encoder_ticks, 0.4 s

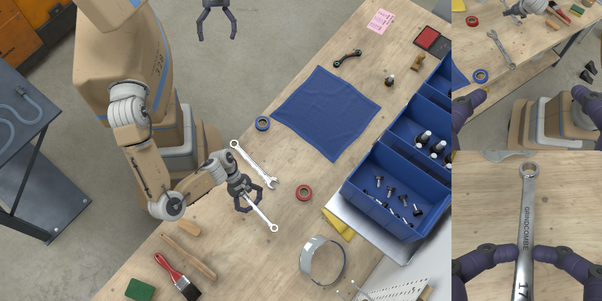R joints 19 54 -55 107 -22 -84 -141, 371 -463 71, 43 -56 -71, -80 -61 0, 12, tips 0 -16 130, 0 13 131. L joints 75 44 -50 131 -71 16 -165, 292 72 375, -5 -74 -67, -97 -13 21, 93, tips 0 57 146, 0 -52 147. Torso joints 707. Camera 314 -850 1609, -2 37 -93, 100 -7 -5
2259,2667,1424,3263,1796,1089,449,12,0,-16,130,0,13,131,2897,2545,1481,3534,1240,2234,167,93,0,57,146,0,-52,147,707

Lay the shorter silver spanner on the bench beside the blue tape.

2330,2498,1363,3235,1764,955,457,0,0,0,121,0,-11,114,2897,2545,1482,3535,1240,2233,168,64,0,45,146,0,-33,133,707
